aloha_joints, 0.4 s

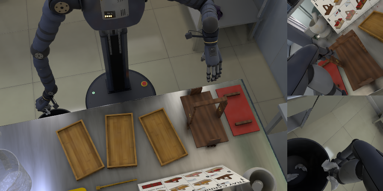R joints 4 33 -80 34 -1 -30 154, 160 -485 559, -10 11 -99, 25 -96 -13, 0, tips 15 39 124, 22 49 125, 4 46 125, -12 48 122, -28 88 110. L joints -16 49 26 135 50 -85 19, 394 379 1104, 0 0 -100, -100 0 0, 96, tips 15 12 123, 21 -106 124, 4 -106 125, -13 -107 122, -28 -104 102. Torso joints 858. Base. Camera 1168 -112 2396, -47 11 -87, 21 98 1
[-0.278, 0.855, 0.462, 2.355, 0.871, -1.488, 0.333, 1.00, 0.015, 0.012, 0.123, 0.021, -0.106, 0.124, 0.004, -0.106, 0.125, -0.013, -0.107, 0.122, -0.028, -0.104, 0.102, 0.063, 0.581, -1.395, 0.588, -0.013, -0.520, 2.683, 0.00, 0.015, 0.039, 0.124, 0.022, 0.049, 0.125, 0.004, 0.046, 0.125, -0.012, 0.048, 0.122, -0.028, 0.088, 0.110, 0.858, 0.000, 0.000, 0.000]

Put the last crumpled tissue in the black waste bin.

[-0.278, 0.854, 0.462, 2.355, 0.872, -1.488, 0.333, 1.00, 0.015, 0.012, 0.123, 0.021, -0.106, 0.124, 0.004, -0.106, 0.125, -0.013, -0.107, 0.122, -0.028, -0.104, 0.102, 0.063, 0.581, -1.395, 0.589, -0.013, -0.522, 2.683, 0.78, 0.015, 0.000, 0.125, 0.021, 0.089, 0.126, 0.004, 0.089, 0.126, -0.014, 0.090, 0.123, -0.027, 0.094, 0.107, 0.858, 0.000, 0.000, 0.000]
